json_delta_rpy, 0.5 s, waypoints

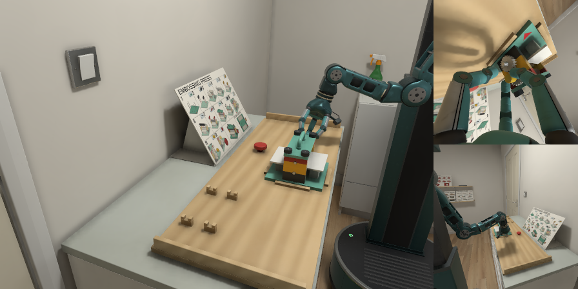R 261 -432 93, 71 -19 -67, 70 18 69, 22, tips 0 -24 152, 15 8 156, -15 9 156. Base. Camera 1312 -329 528, -83 -36 -42, -39 92 -1

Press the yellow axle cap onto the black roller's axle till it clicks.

{"arm": {"position": {"x": 9.3, "y": -0.8, "z": -0.1}, "grip": 0.05, "thumb": {"thumb_x": 0.0, "thumb_y": 0.0, "thumb_z": 0.2}, "index": {"index_x": -10.8, "index_y": -5.9, "index_z": -4.6}, "middle": {"middle_x": 11.2, "middle_y": -6.6, "middle_z": -5.3}}}
